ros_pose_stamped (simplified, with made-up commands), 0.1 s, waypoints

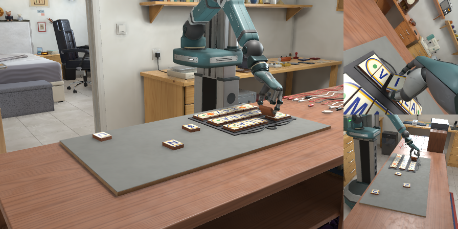R 218 673 62, 20 1 -98, -2 100 0, 34, tips 16 12 124, 15 77 125, 7 45 63. Base. Camera 1181 1505 384, -52 -81 -27, -84 55 -1
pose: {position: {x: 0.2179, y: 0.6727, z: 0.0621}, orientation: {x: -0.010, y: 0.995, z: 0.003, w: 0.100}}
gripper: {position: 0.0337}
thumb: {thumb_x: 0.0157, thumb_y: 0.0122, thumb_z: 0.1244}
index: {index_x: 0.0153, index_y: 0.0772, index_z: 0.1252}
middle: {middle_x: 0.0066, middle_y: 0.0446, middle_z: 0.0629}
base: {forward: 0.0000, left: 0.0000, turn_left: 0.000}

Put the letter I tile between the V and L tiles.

pose: {position: {x: 0.2131, y: 0.6738, z: 0.0595}, orientation: {x: -0.013, y: 0.995, z: 0.002, w: 0.101}}
gripper: {position: 0.0184}
thumb: {thumb_x: 0.0161, thumb_y: 0.0329, thumb_z: 0.1215}
index: {index_x: 0.0173, index_y: 0.0567, index_z: 0.1213}
middle: {middle_x: 0.0066, middle_y: 0.0447, middle_z: 0.0629}
base: {forward: -0.0009, left: 0.0000, turn_left: 0.001}
